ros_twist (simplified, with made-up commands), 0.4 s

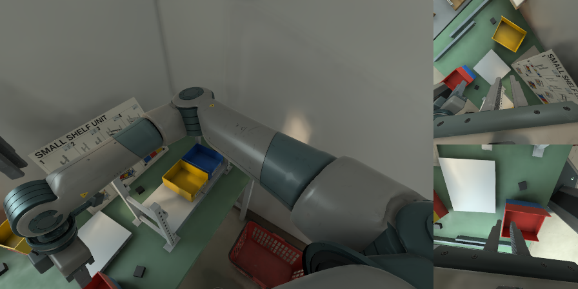R 354 219 163, -12 20 -97, -87 -50 1, 22. L 585 280 347, 0 0 -100, 100 0 0, 22. Base. Head -26 45. Camera 130 -32 703, 64 -31 -70, -44 -90 0

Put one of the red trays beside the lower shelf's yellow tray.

right_twist: {linear: {x: -0.016, y: 0.038, z: -0.013}, angular: {x: 0.01, y: 0.01, z: -0.02}}
right_gripper: {position: 0.022}
left_twist: {linear: {x: 0.000, y: 0.000, z: 0.000}, angular: {x: 0.00, y: 0.00, z: 0.00}}
left_gripper: {position: 0.022}
cmd_vel: {linear: {x: 0.000, y: 0.000}, angular: {z: 0.000}}
head: {pan: 0.00, tilt: 0.00}
